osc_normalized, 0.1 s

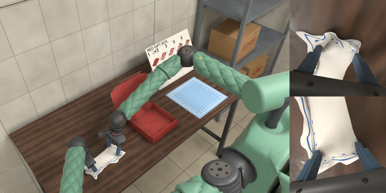R 674 294 15, 0 25 -97, 100 -1 0, 68. L 675 443 15, 0 -21 -98, 100 0 0, 64. Base. Camera -81 777 1214, 53 -51 -68, -70 -72 0

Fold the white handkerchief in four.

[0.000, 0.000, 0.000, 0.000, 0.000, 0.000, -0.23, 0.000, 0.000, 0.000, 0.000, 0.000, 0.000, -0.16, 0.000, 0.000, 0.000]
